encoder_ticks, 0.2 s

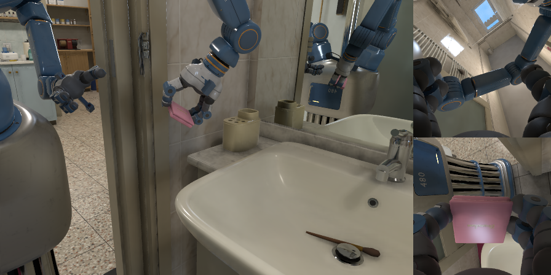R joints 5 45 -8 90 12 70 8, 443 -159 1029, -38 47 -80, 82 -23 -53, 58, tips 0 -41 115, 15 39 117, -15 39 117. L joints 37 55 10 135 62 67 52, 283 29 1069, 2 -99 14, 84 10 54, 84, tips 0 54 116, 15 -52 117, -15 -52 117. Torso joints 282. Camera -6 -704 1196, 66 67 -33, 72 -69 2
2100,2561,1959,3075,2180,2839,2139,58,0,-41,115,15,39,117,-15,39,117,2464,2670,2158,3584,2757,2809,2638,84,0,54,116,15,-52,117,-15,-52,117,282

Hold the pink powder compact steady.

2148,2527,1957,3127,2260,2897,2190,43,0,-21,109,15,23,113,-15,23,113,2433,2756,2207,3596,2862,2794,2651,84,0,54,116,15,-53,117,-15,-53,117,283
